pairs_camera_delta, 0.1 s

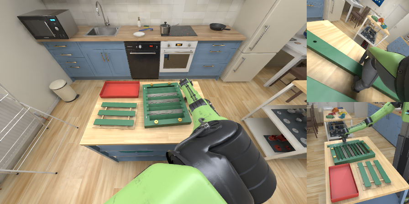R 328 -25 907, -1 62 79, 100 -6 6, 30, tips 16 16 107, 16 78 108, 7 43 74, -10 41 66. Base. Head -35 52. Camera 704, 0 -62 -79

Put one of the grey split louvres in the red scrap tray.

position x=+0 y=-14 z=-18 rotation rx=-0.5 ry=+2.3 rz=+1.4 grip=+1 thumb thumb_x=-1 thumb_y=+0 thumb_z=+0 index index_x=+0 index_y=-1 index_z=+0 middle middle_x=+0 middle_y=+0 middle_z=+0 ring ring_x=+0 ring_y=+0 ring_z=+0 | base forward=+0 left=+0 turn_left=+0.0 | head pan=+0.1 tilt=+0.0
